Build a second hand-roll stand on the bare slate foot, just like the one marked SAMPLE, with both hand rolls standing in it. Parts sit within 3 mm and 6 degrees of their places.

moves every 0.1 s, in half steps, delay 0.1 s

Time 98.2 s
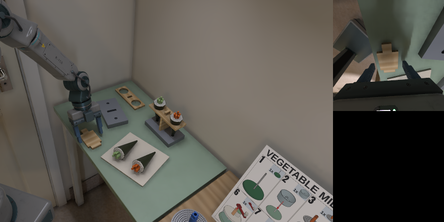C541 R452704428521595475577500564078e403579403

R500510500
hold
hold
R500500498500500500470
hold
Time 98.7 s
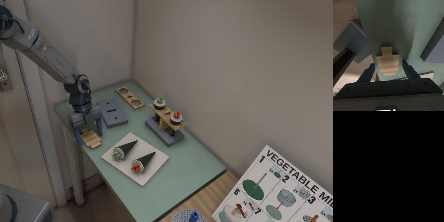C541 R452705428521595475577500564061e403579404

hold
hold
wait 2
R501478504506500501500
R500456512516500503500
R496440528531498506500
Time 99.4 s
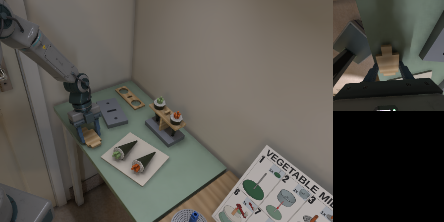C541 R452701429520596480577497564057e404575400

R493438543543498511500
R492442558552500517500
R492448566555502522500
R495456564550502525500
R498466559544502525500
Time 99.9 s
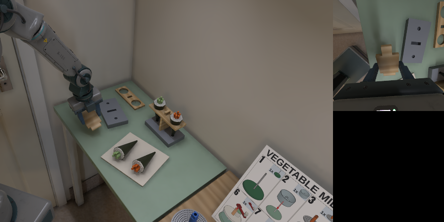C541 R450687444505597523579481559057e420561382

R499476553537500526500
R500482549533500527500
R501488545529500528500
R502494541527500528500
R502502531521500525500
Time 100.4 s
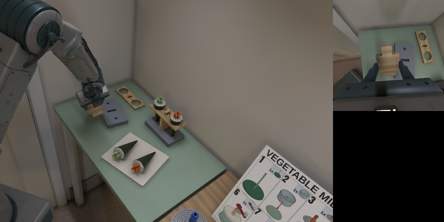C541 R451683457483584552584485553057e448565372

R502508519516500520500e592544472
R502508511510500512500e559532482
Re528516492
hold
hold
